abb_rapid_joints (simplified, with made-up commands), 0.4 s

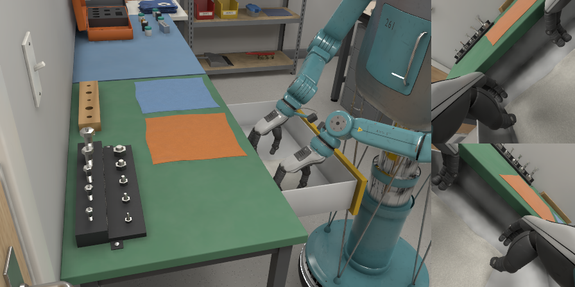R joints 20 21 -56 93 -8 -65 62, 422 -98 742, 0 0 -100, 100 0 0, 39, tips 15 20 124, 21 74 125, 4 74 125. L joints 20 20 -56 94 -9 -65 61, 420 92 743, 0 0 -100, -100 0 0, 39, tips 15 -20 124, 21 -74 125, 4 -74 125. Torso joints 363. Base. Camera 868 876 1430, -24 -81 -53, -96 26 4
T_ROB_R: MoveAbsJ [20.5,20.9,-56.4,93.4,-7.5,-64.9,62.1], v10, fine, tool0;
T_ROB_R: g_MoveTo 38.8;
T_ROB_R: Set_thumb [14.9,20.2,124.3];
T_ROB_R: Set_index [21.2,74.1,125.4];
T_ROB_R: Set_middle [4.1,73.9,125.2];
T_ROB_L: MoveAbsJ [19.5,19.9,-55.8,93.7,-8.8,-65.4,61.4], v10, fine, tool0;
T_ROB_L: g_MoveTo 39.0;
T_ROB_L: Set_thumb [14.8,-19.8,124.0];
T_ROB_L: Set_index [21.2,-73.8,125.5];
T_ROB_L: Set_middle [4.2,-73.8,125.3];
Set_torso [362.5];
Set_base [0.0,0.0,0.0];

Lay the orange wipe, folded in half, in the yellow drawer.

T_ROB_R: MoveAbsJ [20.0,23.9,-56.7,104.8,-6.2,-73.6,61.7], v150, fine, tool0;
T_ROB_R: g_MoveTo 44.7;
T_ROB_R: Set_thumb [14.9,17.2,124.3];
T_ROB_R: Set_index [21.2,77.3,125.4];
T_ROB_R: Set_middle [4.1,77.0,125.2];
T_ROB_L: MoveAbsJ [18.6,22.1,-54.9,104.6,-7.5,-73.9,59.6], v150, fine, tool0;
T_ROB_L: g_MoveTo 44.4;
T_ROB_L: Set_thumb [14.7,-16.7,124.0];
T_ROB_L: Set_index [21.3,-77.0,125.5];
T_ROB_L: Set_middle [4.2,-77.0,125.3];
